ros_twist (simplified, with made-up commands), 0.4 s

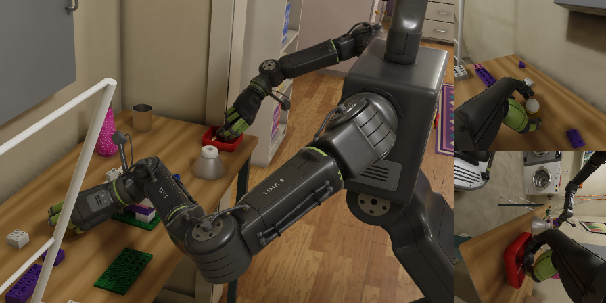R 475 -249 36, 65 32 -69, -43 90 0, 25, tips 14 25 124, 24 64 125, 7 66 125, -10 43 56, -22 42 51. L 597 310 47, 66 -29 -69, -40 -91 -1, 51, tips 15 -13 124, 24 -80 126, 6 -80 125, -10 -40 66, -21 -39 60. Base. Camera -83 1178 771, 32 -83 -46, -92 -39 7

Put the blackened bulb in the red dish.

right_twist: {linear: {x: 0.000, y: 0.000, z: 0.000}, angular: {x: 0.00, y: 0.00, z: 0.00}}
right_gripper: {position: 0.010}
right_thumb: {thumb_x: -0.003, thumb_y: -0.034, thumb_z: 0.012}
right_index: {index_x: 0.003, index_y: 0.013, index_z: 0.005}
right_middle: {middle_x: 0.001, middle_y: 0.018, middle_z: 0.009}
right_ring: {ring_x: 0.000, ring_y: 0.000, ring_z: 0.000}
right_little: {little_x: 0.000, little_y: 0.000, little_z: 0.000}
left_twist: {linear: {x: -0.001, y: 0.003, z: -0.001}, angular: {x: 0.00, y: 0.00, z: 0.00}}
left_gripper: {position: 0.043}
left_thumb: {thumb_x: 0.000, thumb_y: -0.014, thumb_z: 0.000}
left_index: {index_x: -0.001, index_y: 0.014, index_z: 0.000}
left_middle: {middle_x: 0.000, middle_y: 0.013, middle_z: 0.000}
left_ring: {ring_x: 0.000, ring_y: 0.000, ring_z: 0.000}
left_little: {little_x: 0.000, little_y: 0.000, little_z: 0.000}
cmd_vel: {linear: {x: 0.000, y: 0.000}, angular: {z: 0.000}}
